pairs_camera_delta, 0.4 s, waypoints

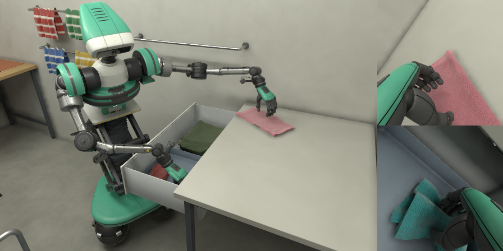R -36 295 1381, 4 87 50, 89 19 -40, 37, tips 16 28 123, 20 79 126, 4 82 125, -12 84 121, -27 85 109. L 401 -73 1526, 3 86 51, -51 -42 75, 54, tips 15 -12 124, 21 -81 125, 4 -81 125, -13 -81 122, -28 -83 110. Base. Camera 976, -4 -87 -50

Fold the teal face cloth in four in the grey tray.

R: position x=+0 y=+0 z=+0 rotation rx=+0.1 ry=-0.1 rz=+0.1 grip=+43 thumb thumb_x=-1 thumb_y=-31 thumb_z=+1 index index_x=+0 index_y=+15 index_z=+0 middle middle_x=+0 middle_y=+10 middle_z=+0 ring ring_x=+0 ring_y=+8 ring_z=+0 little little_x=+0 little_y=+7 little_z=-2 | L: position x=+0 y=+0 z=+0 rotation rx=-0.6 ry=+0.0 rz=+0.0 grip=+1 thumb thumb_x=+0 thumb_y=+0 thumb_z=+0 index index_x=+0 index_y=+0 index_z=+0 middle middle_x=+0 middle_y=+0 middle_z=+0 ring ring_x=+0 ring_y=+0 ring_z=+0 | base forward=+0 left=+0 turn_left=+0.0
